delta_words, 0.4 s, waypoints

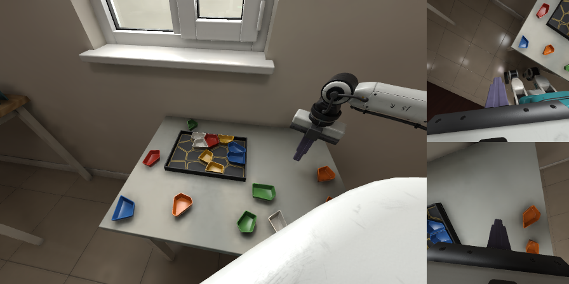R 300 448 364, 0 100 1, 82 1 -58, 0. L -382 195 7, 0 100 0, 88 0 47, 0. Base. Head -28 46. Camera 516, 0 72 70, 100 0 0

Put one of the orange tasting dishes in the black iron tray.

R right 91 down 7 near 34 tipnear 1 cw 37 open 3 L right 0 tipaway 0 open 1 B500500500
